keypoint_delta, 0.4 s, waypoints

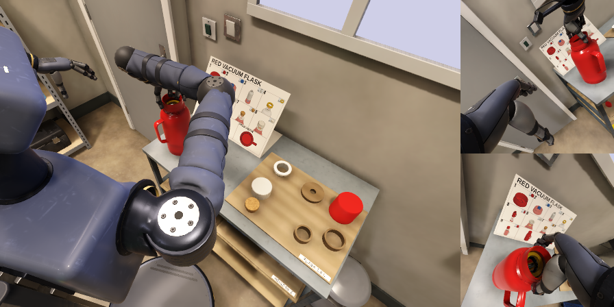R -201 563 708, 0 100 0, 88 0 47, 74, tips -1 4 122, 27 91 125, 8 94 124, -10 43 55, -22 42 51. L -532 527 731, 19 97 17, -72 26 -65, 96, tips 15 12 123, 21 -106 124, 4 -106 125, -13 -107 122, -28 -104 102. Camera 817, 2 78 63, 100 -3 0

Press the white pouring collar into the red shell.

R502480498480500490518500512t514487502i497510501m499509500r500497508l501498504 L500500499500501500500501500
